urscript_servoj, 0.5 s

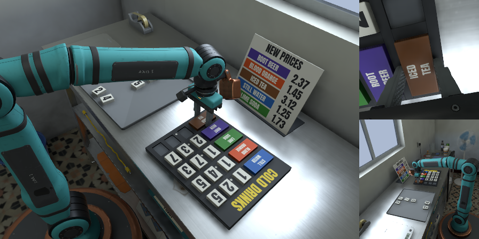R joints 18 -7 110 0 77 -19, 556 -160 30, 0 0 -100, -2 100 0, 43. Camera 32 -649 730, 46 54 -70, 76 -65 0
servoj([0.3153, -0.1187, 1.9192, 0.0046, 1.3415, -0.3371])
rq_move(156)

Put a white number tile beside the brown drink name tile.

servoj([0.3162, -0.1208, 1.9051, 0.0048, 1.3587, -0.3380])
rq_move(121)
